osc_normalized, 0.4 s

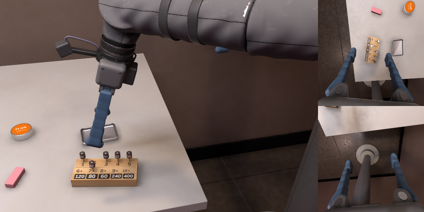R 389 -148 254, 0 0 -100, 0 -100 0, 124. L 707 24 165, 28 -5 -96, -26 -97 -2, 96. Camera 730 565 566, -23 -80 -56, -96 27 0

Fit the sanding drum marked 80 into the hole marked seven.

[0.000, 0.000, 0.000, 0.000, 0.000, 0.000, -1.00, -0.002, 0.003, 0.001, 0.002, -0.008, 0.001, -1.00]
